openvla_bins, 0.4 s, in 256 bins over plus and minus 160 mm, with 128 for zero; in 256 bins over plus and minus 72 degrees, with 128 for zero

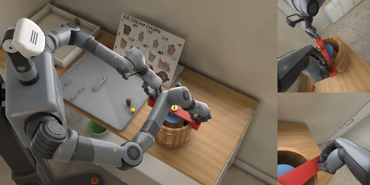R 275 117 1585, 1 60 80, 100 1 -1, 24, tips 17 26 124, 25 65 124, 6 66 124, -13 41 57. L 65 9 1664, 2 60 80, -87 -38 30, 24, tips 18 -25 123, 25 -65 124, 6 -66 124, -14 -42 56. Base. Camera 1572, -2 -61 -79

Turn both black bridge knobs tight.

127 129 128 128 150 157 64 127 120 130 128 132 129 128 134 130 128 128 128 127 128 129 129 149 156 62 129 136 130 128 125 128 128 125 129 128 128 128 128 128 128
